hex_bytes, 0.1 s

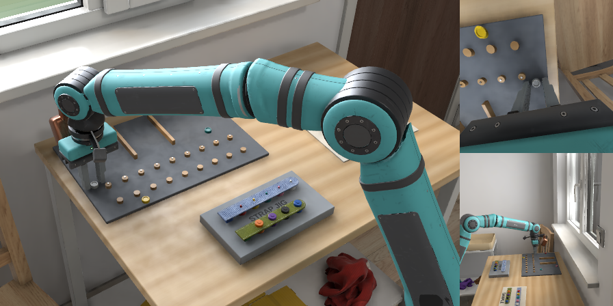R -254 897 968, 0 100 0, -76 0 -64, 25. Base. Camera 923, 3 64 77, 100 -4 0

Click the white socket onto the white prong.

800800800800800800C53800800800
